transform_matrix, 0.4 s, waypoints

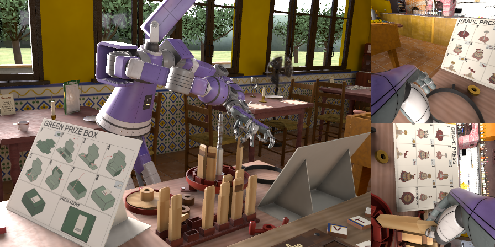R 546 -15 234, 13 -69 -71, 98 18 1, 2, tips 15 37 124, 24 53 125, 6 54 125, -10 36 60. L 502 299 133, 29 -50 -82, -87 -50 0, 68, tips 15 -5 125, 24 -88 125, 6 -88 125, -10 -41 65. Base. Camera 1192 -1328 616, -56 80 -22, 82 58 3
right matrix: -0.121 0.984 0.129 0.546 0.698 0.177 -0.694 -0.015 -0.706 0.006 -0.708 0.234; gripper: 0.002; thumb: 0.015 0.037 0.124; index: 0.024 0.053 0.125; middle: 0.006 0.054 0.125; ring: -0.010 0.036 0.060
left matrix: 0.409 -0.866 0.286 0.502 -0.707 -0.500 -0.500 0.299 0.576 0.002 -0.817 0.133; gripper: 0.068; thumb: 0.015 -0.005 0.125; index: 0.024 -0.088 0.125; middle: 0.006 -0.088 0.125; ring: -0.010 -0.041 0.065
base: 0.000 0.000 0.000

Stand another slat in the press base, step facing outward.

right matrix: -0.108 0.986 0.130 0.546 0.709 0.169 -0.684 -0.016 -0.696 0.018 -0.717 0.230; gripper: 0.000; thumb: 0.021 0.076 0.101; index: 0.019 0.034 0.116; middle: 0.005 0.035 0.113
left matrix: 0.409 -0.866 0.287 0.502 -0.707 -0.499 -0.500 0.298 0.576 0.002 -0.817 0.133; middle: 0.006 -0.089 0.125
